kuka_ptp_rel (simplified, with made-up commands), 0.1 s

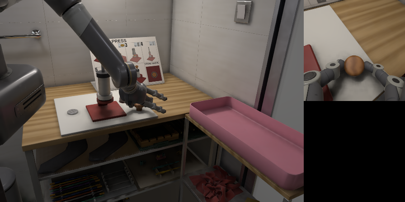R joints -6 73 -39 109 134 59 -59, 654 -271 45, 68 -15 -71, -17 -98 5, 40, tips 0 -33 175, 30 115 164, 0 30 177, -30 115 164. Torso joints 881. Base. Camera -340 -330 497, 92 0 -40, 1 -100 2

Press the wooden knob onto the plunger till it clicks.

PTP_REL {A1 -0.32, A2 -1.15, A3 -0.34, A4 1.06, A5 -0.58, A6 0.02, A7 0.05}
GRIP(24.7)
SET_index({index_x 0.0, index_y -2.5, index_z 0.7})
SET_ring({ring_x 0.0, ring_y -2.4, ring_z 0.7})
